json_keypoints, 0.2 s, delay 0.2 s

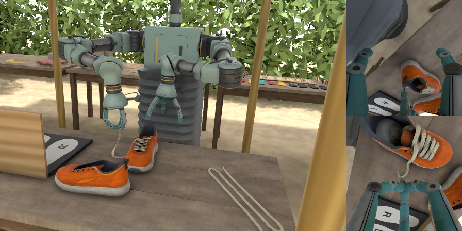R 490 -114 117, -3 9 -100, 100 -8 -4, 0, tips 0 -7 134, 6 4 135, -6 4 135. L 306 24 127, 6 -6 -100, 23 97 -4, 142, tips 0 82 146, 71 -41 147, -71 -41 147. Base. Camera 1478 313 535, -93 -19 -32, -22 97 5
{"right": {"points": [493.6, -125.8, 236.4, 480.2, -113.7, 117.4, 500.1, -115.3, 116.6], "thumb": [0.0, -6.5, 134.2], "index": [6.1, 3.7, 135.2], "middle": [-5.9, 3.9, 134.8]}, "left": {"points": [298.0, 31.1, 246.5, 324.1, 103.4, 123.8, 287.4, -54.4, 130.2], "thumb": [0.0, 82.1, 146.2], "index": [70.8, -40.8, 146.6], "middle": [-70.7, -41.3, 146.6]}, "base": [0.0, 0.0, 0.000]}

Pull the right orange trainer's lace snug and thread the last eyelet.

{"right": {"points": [485.7, -106.1, 230.9, 471.4, -91.8, 112.2, 491.0, -95.6, 111.1], "thumb": [0.0, -0.3, 129.7], "index": [-2.3, -1.2, 128.7], "middle": [2.2, -1.1, 128.5]}, "left": {"points": [297.6, 32.4, 246.4, 322.8, 105.0, 123.6, 286.4, -52.8, 129.8], "thumb": [0.0, 82.5, 146.3], "index": [71.3, -41.1, 147.0], "middle": [-70.7, -41.4, 146.6]}, "base": [-0.2, 0.0, 0.000]}
